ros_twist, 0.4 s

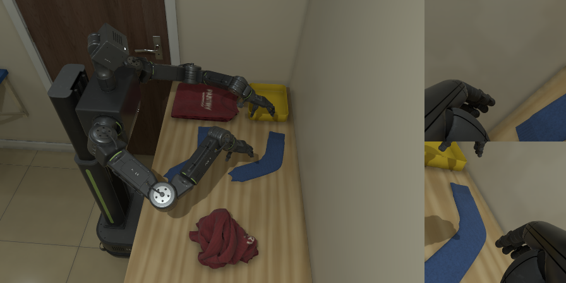R 575 -101 189, -1 0 -100, 88 47 -1, 81, tips 13 -10 103, 18 89 104, 3 90 105, -11 90 102, -24 88 86. L 683 169 170, 17 0 -99, -99 0 -17, 81, tips 13 10 103, 18 -89 104, 3 -90 105, -11 -90 102, -24 -88 86. Base. Camera 528 -953 1265, -5 65 -76, 100 8 1

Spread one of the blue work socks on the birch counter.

right_twist: {linear: {x: -0.002, y: 0.001, z: 0.001}, angular: {x: 0.00, y: 0.00, z: 0.00}}
right_gripper: {position: 0.081}
right_thumb: {thumb_x: 0.000, thumb_y: 0.000, thumb_z: 0.000}
right_index: {index_x: 0.000, index_y: 0.000, index_z: 0.000}
right_middle: {middle_x: 0.000, middle_y: 0.000, middle_z: 0.000}
right_ring: {ring_x: 0.000, ring_y: 0.000, ring_z: 0.000}
right_little: {little_x: 0.000, little_y: 0.000, little_z: 0.000}
left_twist: {linear: {x: -0.002, y: 0.001, z: 0.001}, angular: {x: 0.00, y: 0.00, z: 0.00}}
left_gripper: {position: 0.081}
left_thumb: {thumb_x: 0.000, thumb_y: 0.000, thumb_z: 0.000}
left_index: {index_x: 0.000, index_y: 0.000, index_z: 0.000}
left_middle: {middle_x: 0.000, middle_y: 0.000, middle_z: 0.000}
left_ring: {ring_x: 0.000, ring_y: 0.000, ring_z: 0.000}
left_little: {little_x: 0.000, little_y: 0.000, little_z: 0.000}
cmd_vel: {linear: {x: 0.104, y: 0.000}, angular: {z: 0.004}}
